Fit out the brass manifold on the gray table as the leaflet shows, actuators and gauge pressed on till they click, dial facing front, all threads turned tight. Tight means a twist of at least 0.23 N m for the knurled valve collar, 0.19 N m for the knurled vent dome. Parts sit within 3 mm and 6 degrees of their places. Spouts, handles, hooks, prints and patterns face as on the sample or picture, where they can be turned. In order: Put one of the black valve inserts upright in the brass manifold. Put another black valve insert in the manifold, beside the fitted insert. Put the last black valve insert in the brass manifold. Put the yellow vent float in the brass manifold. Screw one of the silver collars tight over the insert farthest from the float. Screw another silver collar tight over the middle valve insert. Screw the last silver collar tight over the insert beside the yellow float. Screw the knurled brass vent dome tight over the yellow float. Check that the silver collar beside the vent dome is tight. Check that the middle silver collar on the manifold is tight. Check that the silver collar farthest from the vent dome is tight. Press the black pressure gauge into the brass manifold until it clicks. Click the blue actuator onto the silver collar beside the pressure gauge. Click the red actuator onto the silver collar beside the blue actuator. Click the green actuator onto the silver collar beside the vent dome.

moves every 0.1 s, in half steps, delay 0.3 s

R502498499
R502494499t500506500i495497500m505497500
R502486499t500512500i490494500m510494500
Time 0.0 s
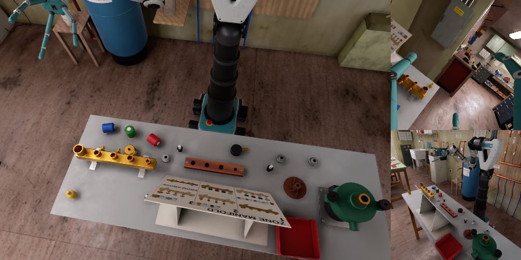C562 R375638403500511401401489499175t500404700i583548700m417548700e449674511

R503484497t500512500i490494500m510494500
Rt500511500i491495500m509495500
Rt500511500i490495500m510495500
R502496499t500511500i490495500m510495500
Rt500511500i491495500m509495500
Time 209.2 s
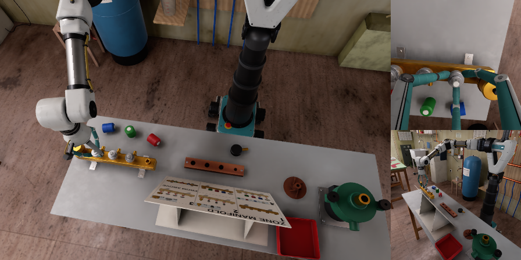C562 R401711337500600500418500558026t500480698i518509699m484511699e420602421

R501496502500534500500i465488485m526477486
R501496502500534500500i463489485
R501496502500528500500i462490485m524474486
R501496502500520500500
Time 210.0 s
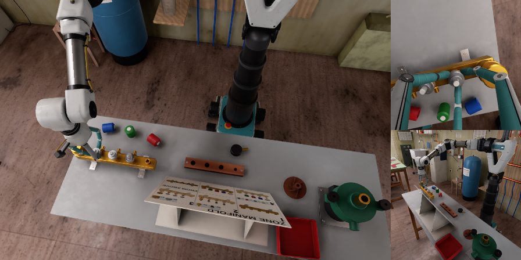C562 R401711338500600500442500582026t500480698i520505699m487513698e420602421

hold
hold
R503496503500486500500i460496485m521468485
R503496503500466500500t500518494i472491490m520481490
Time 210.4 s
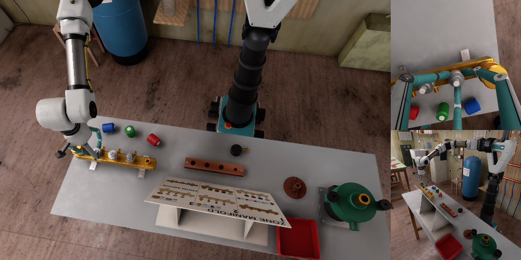C562 R401711338500600500440500580026t500480698i520506699m486512699e420602421

R503496501500440500500t500506498i490498497m506492497
R503496501500420500500t500499500i501499500m501501500
R503496501500402500500t500499500i503499500m501502500e503502491
R503496501499396498500t500502500i495498499m504498499
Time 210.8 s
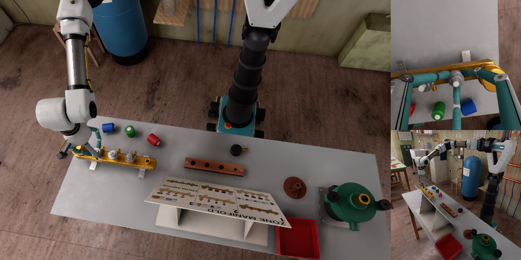C562 R401711337500600500430500572027t500480698i519508699m485511699e420603421

R503496501499424498500t500513497i480491494m516490494
R503496501500460500500t500522493i468486488m527481488
Rt500525491i468482485m533481485
Ri470481486m533483485
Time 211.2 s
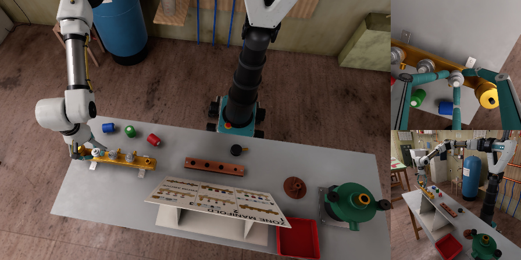C562 R401711337500600500402500518028t500479699i518510699m482510699e420603421

Ri470480486m534483485
Rt500523492m534484485
hold
R503496503500502500500
R503496503500510500500
R503496503500522500500i471479485
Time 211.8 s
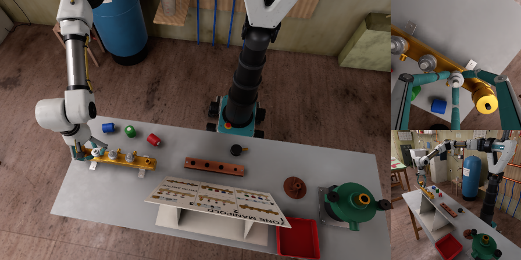C562 R401711337500600501401500513026t500481698i516510699m483509699e420603421

R503496503500530500500
R503496503500532500500
R503496501498532501500i468482486m531482486
R503496501498532501500
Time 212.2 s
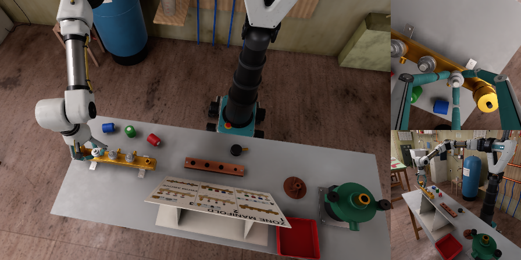C562 R401711337500600501402500521026t500480698i518509699m484510699e420603421

R503496501500534500500i466485485m528480486
R502496499500534500500
R502496499500534500500i464488485m525477486e503500491
R502496499498534501500i463489486m524476487
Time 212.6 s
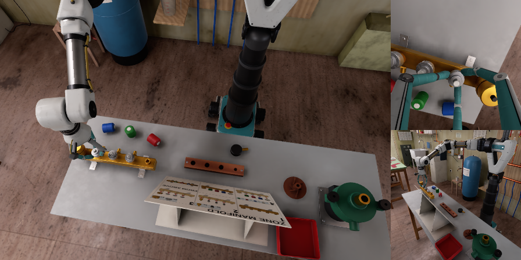C562 R401711338500600500408500539027t500480698i520506699m487513699e420603422

R500496500498534501500i462491485m522474487
R500496500500532500500i461492485m522472487
R503496501500526500500i462494486m523470486
R503496503500520500500i462496486m522468486
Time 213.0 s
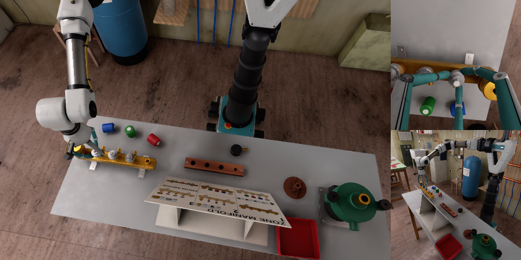C562 R401711337500600500418500557027t500481698i520503699m488515698e420603422

R503496503500514500500t500523491i462498486m521466485
R503496503500512500500i462500486m520465485
R503496503500512500500i461501486m520464485
R505494503500512500500i461502486m519463485
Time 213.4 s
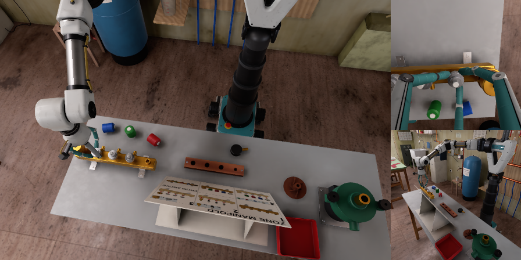C562 R401711337500600500427500568026t500480698i519502698m488516698e420603421

R503494503500510500500t501523492i461503486m519461485
hold
R503496503500500500500t501523492i461505486m518460484
Rt501523492i461506486
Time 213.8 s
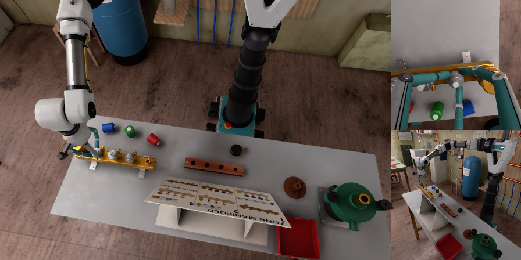C562 R401711337500600500431500572026t500480698i519502698m488516699e420603421

hold
hold
hold
R506496504500488500500
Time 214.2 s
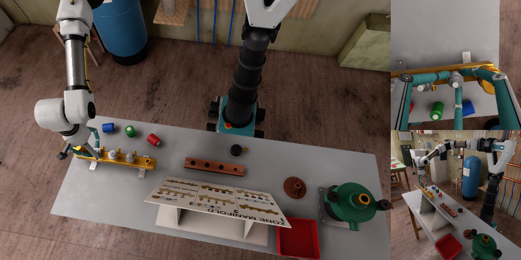C562 R400711337500600500431500572026t500480698i518503698m486515699e420603421

R506494506500474500500t501518494i471498490m520473488
R506494506500454500500t500506499i490500498m506490498
R508492506498446501500t500499500i501500500m501501500
R506484506500456500500t500499500i501500500m500501500
R506472506500476500500t500498499i501499499m500502499
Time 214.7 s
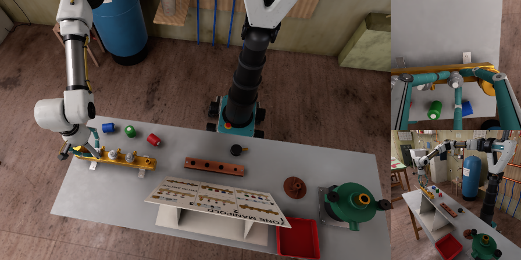C562 R400711337500600500426500567026t500480698i517504698m485515699e420603421

R508454504t500498500i500499499m498502500
R515442501t500496500i503502499m494503500
R533444498t500495501i504506500m493500500e497480505
R551460494500502500500i503507501m494498500e500484500
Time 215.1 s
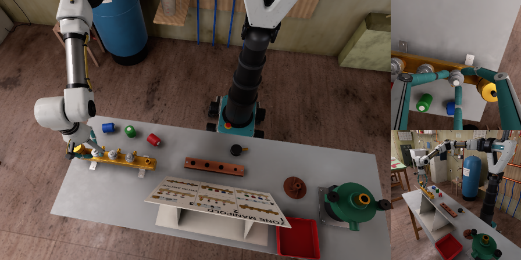C562 R401710338500600500411500546032t500477698i522506699m485515699e419603422

R570478489t500498501i501505501e503490495
R577494490500502500500i500503501m498498501e503498491
R565514493
R545532496i500501500m499499500
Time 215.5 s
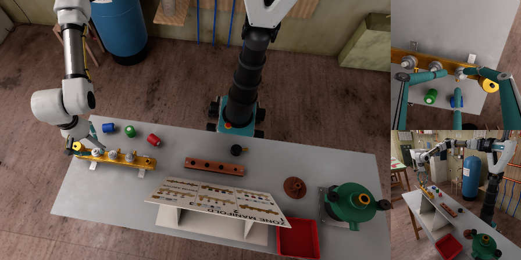C562 R405701337500600500411500546042t500473699i524511699m478516699e419600425

R523546499
R510548499t500502500i497499500m503498500
R505538503t500504500i495498500m504498500
R503524503t500504500m504498500
